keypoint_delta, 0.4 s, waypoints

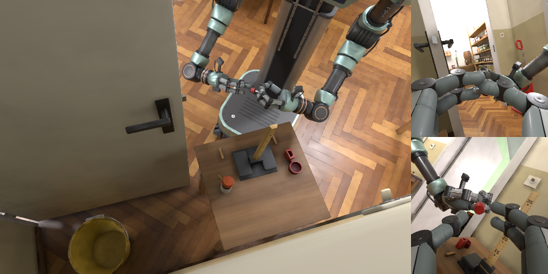R 163 969 585, 80 -34 -49, -59 -60 -54, 30, tips 0 -24 146, 12 22 147, -12 22 147. L 206 940 557, -94 -27 22, 14 26 95, 0, tips 0 8 129, 12 -2 129, -12 -6 131. Base. Camera 1141, 2 93 37, 100 -2 0

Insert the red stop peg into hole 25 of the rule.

R499500500498498497503503502t500500500i500500500m500500500 L499500500501501500501501500t500496498i500501500m500506497 B458588481
